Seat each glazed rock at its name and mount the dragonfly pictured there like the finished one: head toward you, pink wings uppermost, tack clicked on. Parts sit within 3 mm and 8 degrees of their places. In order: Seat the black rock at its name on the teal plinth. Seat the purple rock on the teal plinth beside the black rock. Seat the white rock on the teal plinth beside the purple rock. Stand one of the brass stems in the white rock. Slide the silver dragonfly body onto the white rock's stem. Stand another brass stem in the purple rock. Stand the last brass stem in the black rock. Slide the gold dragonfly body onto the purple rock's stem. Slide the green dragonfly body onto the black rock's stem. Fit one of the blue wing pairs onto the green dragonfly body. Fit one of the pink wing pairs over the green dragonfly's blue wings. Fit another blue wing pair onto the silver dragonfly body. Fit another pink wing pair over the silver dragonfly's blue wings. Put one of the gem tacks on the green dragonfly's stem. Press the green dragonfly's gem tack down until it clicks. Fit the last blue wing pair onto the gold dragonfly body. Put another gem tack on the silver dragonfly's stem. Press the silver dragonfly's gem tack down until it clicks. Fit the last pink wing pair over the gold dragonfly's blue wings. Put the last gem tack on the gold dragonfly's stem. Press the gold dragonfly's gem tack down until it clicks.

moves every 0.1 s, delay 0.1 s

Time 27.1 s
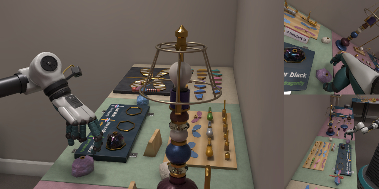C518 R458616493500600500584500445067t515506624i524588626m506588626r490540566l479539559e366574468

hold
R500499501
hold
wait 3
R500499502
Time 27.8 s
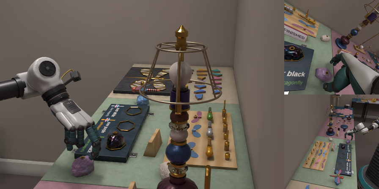C518 R458618492500600500584500445067t515506624i524588626m506588626r490540566l479539559e366574468

hold
hold
hold
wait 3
R500507501
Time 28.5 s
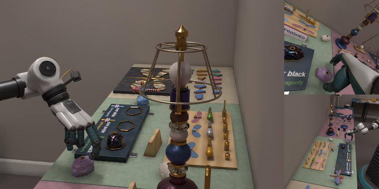C518 R458618493500600500584500445067t515506624i524588626m506588626r490540566l479539559e366574468

R500515501500500501500
R500520501
R500520500
R500516500
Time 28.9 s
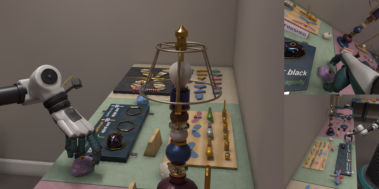C518 R458626493499600500584500445067t515506624i524588626m506588626r490540566l479539559e365575470

R500511501
R500505501
hold
hold
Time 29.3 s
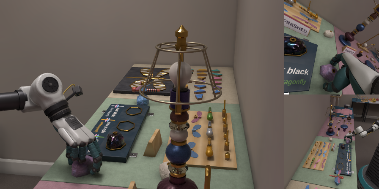C518 R458629493500600500584500445067t515506624i524588626m506588626r490540566l479539559e365575472

Rt500505500i500496500m500495500
hold
Rt500505500i500496500m500495500
Rt500505500i500495500m500495500
Rt500504500i500495500m500495500
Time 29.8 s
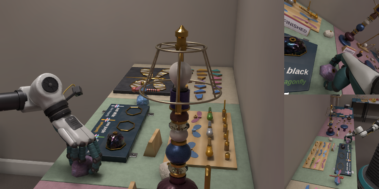C518 R458629493500600500584500445056t515511624i524583626m506582626r490540566l479539559e365575471

Rt500504500i500495500m500495500
Rt500504500i500495500m500495500
Rt500504500i500495500m500494500
Rt500504500i500495500m500499500
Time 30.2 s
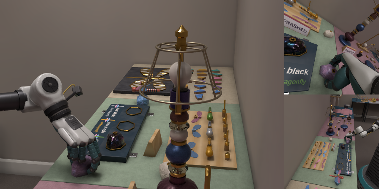C518 R458629493500600500584500445046t515515624i524576626m506576626r490540566l479539559e365575471

Rt500499500i500494500
Rt500513498i499494499m500493498r500500499l500500499
Rt502526494i499489497m500486495r500500497l500500498
Rt503538489i498484496m500482494l501500497
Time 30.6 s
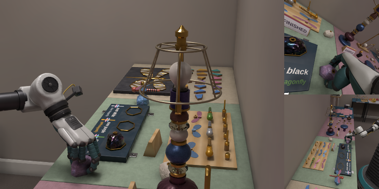C518 R458629493500600500584500445043t515516624i524574625m506575625r490540565l479539558e365575471

Ri498484496r500500497
Rt503537489i498482496m499482494r500500497l501501497
hold
Rr500500497l500500498
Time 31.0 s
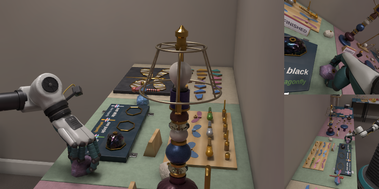C518 R458629493500600500584500445042t515517624i524574625m506575625r490540561l479540555e365575471

R499499501r500501497l500500498
R499496501
R499490501
R501483502r500501498l500501498
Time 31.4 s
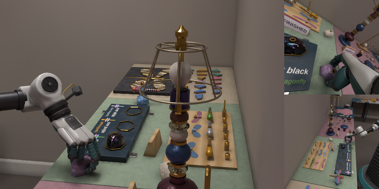C518 R458628493499600500584501445042t515517624i524574625m506574625r490541558l479540553e364575471

R502476504500499500500
R504471511500498500500
R508467522500495500500r499501499l500501499
R512469534500493500500
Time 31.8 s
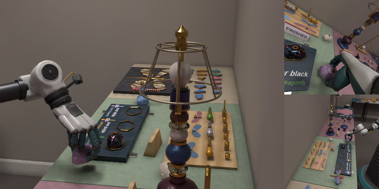C518 R460618497499600500585501448042t515517624i524574625m506574625r490542556l478541551e367575472

R516474544500491500500
R519480550500490500500
R520486553500489500500
R520490553500489500500
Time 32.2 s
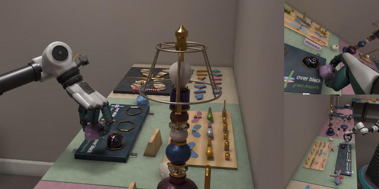C518 R466610513499600500591501458042t515517624i524574625m506574625r490542556l478541551e372577486

R519493553500488500500
R519496553500488499500
R519500553501489499500
R519503553501489500500
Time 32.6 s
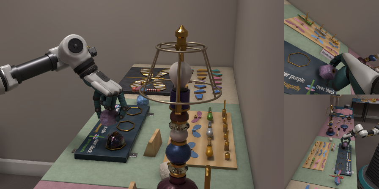C518 R476609537499600500597501475042t515517624i524574625m506574625r490542556l478541551e380575510

R519506552500489500500
R517510547500490499500
R513514538501492499500
R509516527501494500500
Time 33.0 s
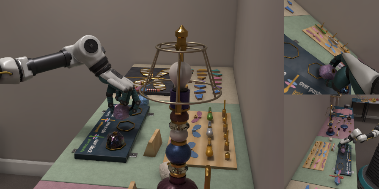C518 R483613554499600499599501488042t515517624i524574625m506574625r490542556l478541551e386570521

R504516516501496500500
R501511506
R499505501
hold
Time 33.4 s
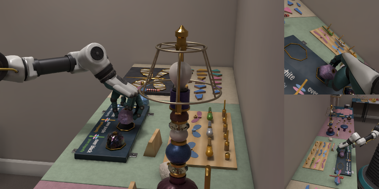C518 R485619560499600500600501493042t515517624i524574625m506574625r490542556l478541551e389567525

hold
hold
hold
R498497500
R498497499
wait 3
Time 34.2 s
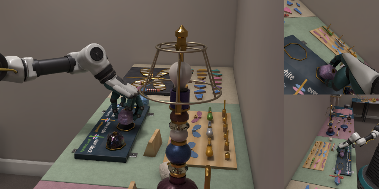C518 R485619560499600500600501493042t515517624i524574625m506574625r490542556l478541551e389568525

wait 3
R498502500
R498507500500500499500
R498509499
R498506499
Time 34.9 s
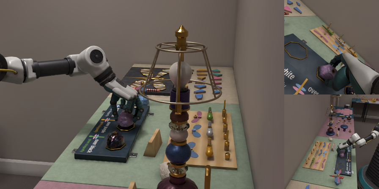C518 R484622560500600500600500493042t515517624i524574625m506574625r490542556l478541551e389568524

R499503500
R499502501
hold
R499499500
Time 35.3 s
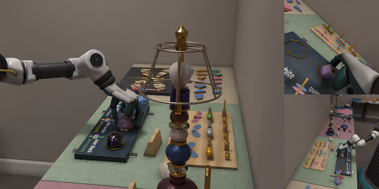C518 R484624560500600500600500493042t515517624i524574625m506574625r490542556l478541551e389568524

hold
hold
Rt502519496i499491498m500491498
Rt501500500i500499500m500499500
Rt500498500i500502500m500502500
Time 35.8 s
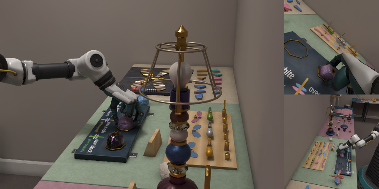C518 R485624560500600500600500493043t515517624i524574625m506575625r490542556l478541551e389568524

Rt500496500i500504500m500504500
Rt500491500i500510500m500510500r500499502l500499501
Ri500509500r501497503l501498505
Rt500496500m500505500r500499506
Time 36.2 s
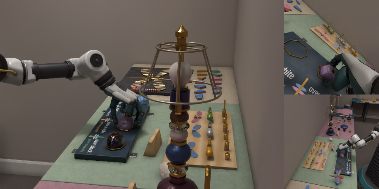C518 R485624560500600500600500493057t515509625i524581626m506582626r490542557l478541551e389568524

Rt500501500r500499504
Rr500500503l500500502
Rm501500500r500500502l500500502
Rr500500502
Rr500500502l500500502
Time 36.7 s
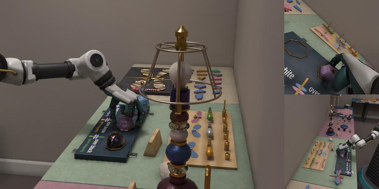C518 R485624560500600500600500493061t515509625i524585626m507585625r490540564l478539558e389568524

Rr500500502
Rt500496500i500504500m500504500r500500502l501500502
R499491500r500500502
R499484499
R503479491500499500500
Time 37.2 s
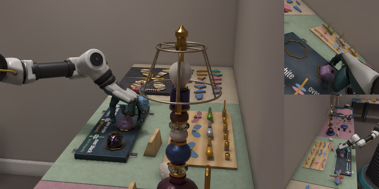C518 R485622560500600500600500493068t515506625i524588626m507588625r490540566l479539559e389568524

R507478480
R513480466500499500500
R517484457500499500500
R520489451499498500500
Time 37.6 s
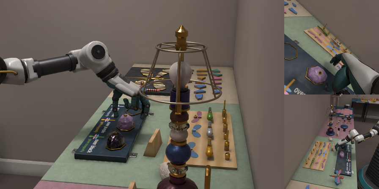C518 R488615550500600500600500494069t515505625i524588626m507589625r490540566l479539560e390569519

R520492450
R520493449500498500500
R520495450
R520496449500498499500
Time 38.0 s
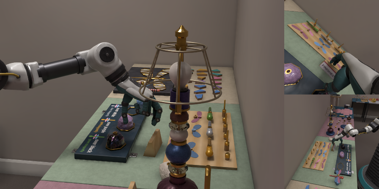C518 R497612529499600500600501497069t515505625i524588626m507589625r490540566l479539560e396569504

R520497449
R520499449500498500500
R520500449
R520502450500499500500
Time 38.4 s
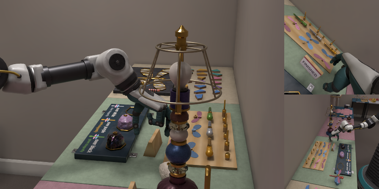C518 R507613506499600500600501500069t515505625i524588626m507589625r490540566l479539560e404564485

R519503453499499499500
R516505458499498499500
R513506465
R509509476
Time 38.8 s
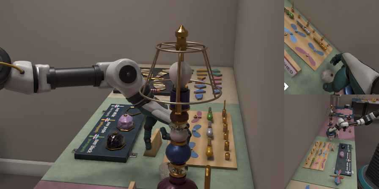C518 R513615490500600500600500502069t515505625i524589626m507589625r490540566l479539560e408559479

R505509486
R501505495
hold
hold
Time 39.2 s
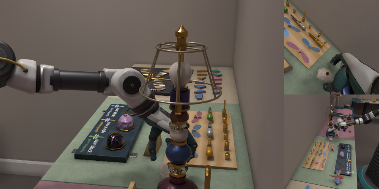C518 R516618484500600500600500502069t515505625i524589626m507589625r490540566l479539560e412557479

hold
R498498500
hold
R499498500
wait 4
R498502500500502500500
R498506500501504500500
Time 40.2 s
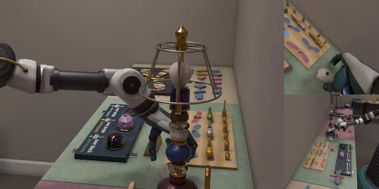C518 R516618484500600500600500502069t515505625i524589626m507589625r490540566l479539560e412557479

R498510500501506500500
R498511501500506500500
R498514501500504500500
R498514500
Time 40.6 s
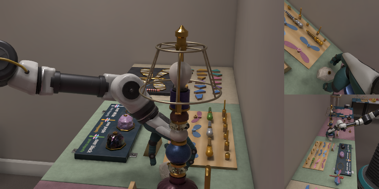C518 R515623484500600500600500495069t515505625i524589626m507589625r490540566l479539560e412557482

R498512500
R498508500
hold
hold
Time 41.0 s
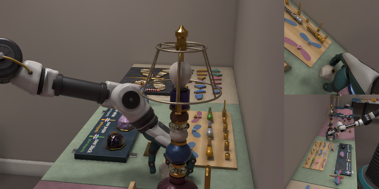C518 R515629484500600501600500493069t515505625i524589626m507589625r490540566l479539560e414556486

R498498500
Rt500505500i500496500m500495500
hold
Ri500496500m500495500
Rt500504500i500495500m500495500
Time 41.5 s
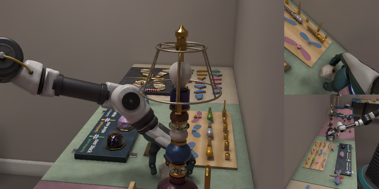C518 R515629484500600501600500493061t515509625i524585626m507584625r490540566l479539560e414556486

Rt500504500i500495500m500495500
Rt500504500i500495500m500495500
Rt500504500i500495500m500495500
Rt500504500i500495500m500500499
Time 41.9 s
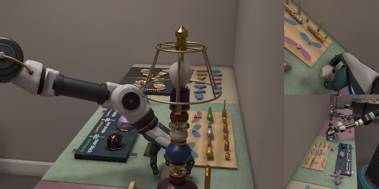C518 R515629484500600501600500493051t515513625i524579626m507579626r490540566l479539560e414556486

Rt500504500i500495500m500501500
Rt500499500i500495500
Ri500495500
Rt500506499i500497499m500497499
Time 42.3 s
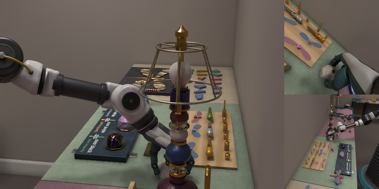C518 R515629484500600501600500493048t515514625i524574626m507580626r490540566l479539560e414556486

Rt501521497i499491498m499490498r500500498l500500498
Rt502534491i498486496m499485495r500500497
Rt503536489i498483495m499484495l501500497
Rt503536489i498480495m500482495r500500497
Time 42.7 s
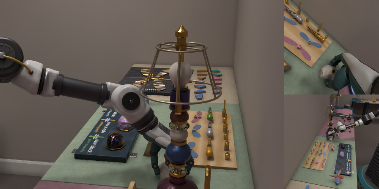C518 R515629484500600501600500493043t515518624i524573625m506577625r490540564l479539558e414556486

Rr500500497l501500497
Rr500500497
Rt503535489r500500497l500500498
Rr500500497l500500498
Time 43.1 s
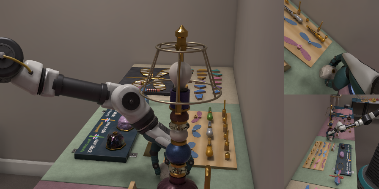C518 R515629484500600501600500493042t515518624i524572625m506577625r490540561l479539555e414556486

R498493500
R498487501r500501498l500501498
R498481502
R496476504
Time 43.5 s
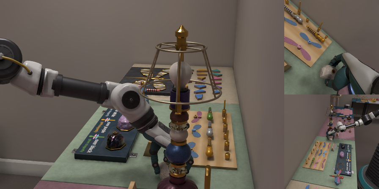C518 R515626484500600500600500493042t515518624i524572625m506577625r491540558l479540552e412557484

R493470507r499501499l500501499
R492465510
R492464511
R492466510r500502499l500501499
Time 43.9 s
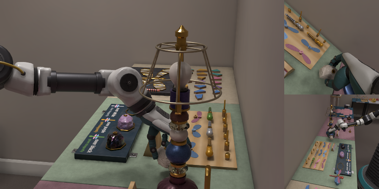C518 R513617487500600500600500493042t515518624i524572625m506577625r490541557l478541551e409559479

R493473508
R495481506
R497488504
hold
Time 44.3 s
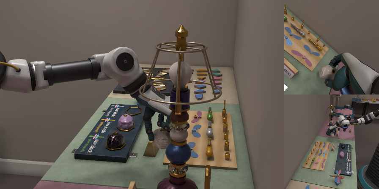C518 R511606490500600501600500493042t515518624i524572625m506577625r490543556l478542551e407559475

hold
hold
B501501500
B505502500
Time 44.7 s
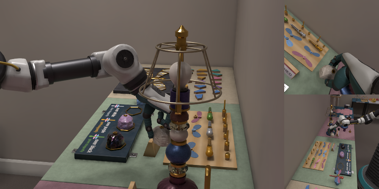C518 R511606490500600501600500493042t515518624i524572625m506577625r490543556l478542551e407559475

B510505501
B515508501
B521511500
B526513500
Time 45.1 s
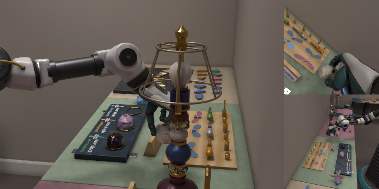C518 R513605495500600501600500493042t515518624i524572625m506577625r490543556l478542551e409559479

B531515501
B534517501
B538519501
B541520501
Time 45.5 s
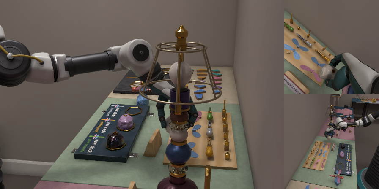C518 R522606512500600501600500494042t515518624i524572625m506577625r490543556l478542551e419559496

B545522501
B547523501
B549524501
B550525501
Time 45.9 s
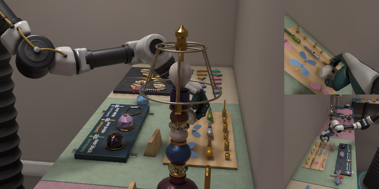C518 R534606532500600501600500494042t515518624i524572625m506577625r490543556l478542551e430559516

B550525501
B551525501
B549524501
B548524501
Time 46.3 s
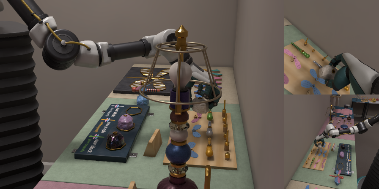C518 R545606552500600500600500494042t515518624i524572625m506577625r490543556l478542551e440559533

B547524501
B544522501
B541520501
B538519501
